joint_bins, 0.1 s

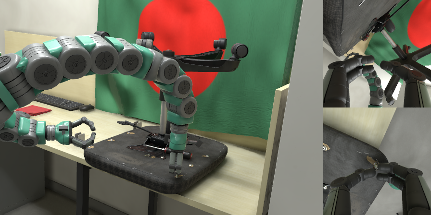R joints 15 19 12 12 -14 25 132, 649 -580 85, 0 0 -100, -96 -28 0, 2, tips 0 -11 129, 12 9 130, -12 6 130. L joints -9 17 -29 29 5 -30 -101, 681 -235 152, 58 -82 1, 58 42 70, 11, tips 0 15 130, 12 -13 131, -12 -14 131. Camera -406 -931 591, 90 36 -25, 39 -92 7

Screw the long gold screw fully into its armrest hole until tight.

128 128 128 128 128 128 134 3 128 127 128 128 130 128 128 130 128 128 128 128 128 128 128 128 22 128 128 128 128 128 128 128 128 128
